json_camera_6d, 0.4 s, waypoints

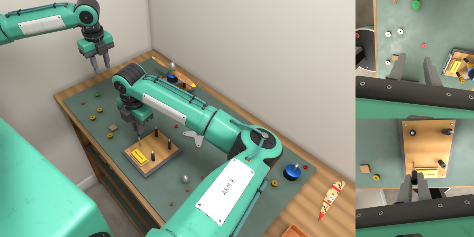R -133 34 821, -1 67 74, 78 47 -41, 11. L -280 -190 910, -1 67 74, 73 -50 46, 35. Base. Camera 769, 1 -67 -74
{"right": {"position": [-0.133, 0.034, 0.821], "rotation": [0.626, -0.571, 0.531, 0.779, 0.469, -0.415], "gripper": 0.011}, "left": {"position": [-0.280, -0.190, 0.910], "rotation": [-0.681, -0.550, 0.484, 0.732, -0.498, 0.465], "gripper": 0.035}, "base": [0.000, 0.000, 0.000]}

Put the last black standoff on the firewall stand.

{"right": {"position": [-0.136, 0.035, 0.823], "rotation": [0.626, -0.571, 0.531, 0.780, 0.472, -0.411], "gripper": 0.000}, "left": {"position": [-0.280, -0.190, 0.910], "rotation": [-0.681, -0.551, 0.483, 0.733, -0.498, 0.464], "gripper": 0.035}, "base": [0.000, 0.000, 0.000]}
